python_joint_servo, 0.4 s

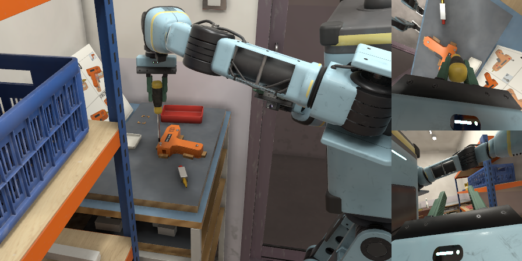R joints 6 19 -30 130 -58 42 -86, 260 10 1134, 6 87 48, 100 -9 3, 52. L joints 110 0 -107 46 -76 95 158, 571 64 1078, -6 17 -98, 91 41 1, 29. Torso joints 507. Base. Camera 16 989 1571, 37 -79 -49, -91 -42 0
right.servo_j([0.101, 0.339, -0.518, 2.264, -1.009, 0.725, -1.499])
right.gripper.move(0.052)
left.servo_j([1.918, -0.008, -1.859, 0.795, -1.326, 1.654, 2.765])
left.gripper.move(0.029)
torso.move(0.507)
base.move(0.000, 0.000, 0.000)

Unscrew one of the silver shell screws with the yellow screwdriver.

right.servo_j([0.100, 0.339, -0.517, 2.263, -1.009, 0.726, -1.500])
left.servo_j([1.943, 0.063, -1.840, 0.983, -1.426, 1.564, 2.134])
left.gripper.move(0.000)
